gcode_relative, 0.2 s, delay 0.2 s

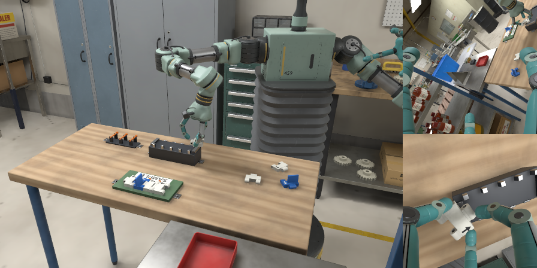R 395 -448 1009, 1 -27 -96, -92 -39 10, 44, tips 0 -36 147, 15 9 141, -31 20 146. L 377 220 1321, 49 -86 -12, -83 -42 -37, 142, tips 0 82 147, 71 -41 147, -71 -41 147. Base. Camera 1535 -383 1571, -90 -2 -43, -2 100 -1

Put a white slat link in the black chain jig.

T1 G91 G1 X-2.8 Y-4.2 Z-5.2 A-0.3 B-0.1 C-1.4 S29.1
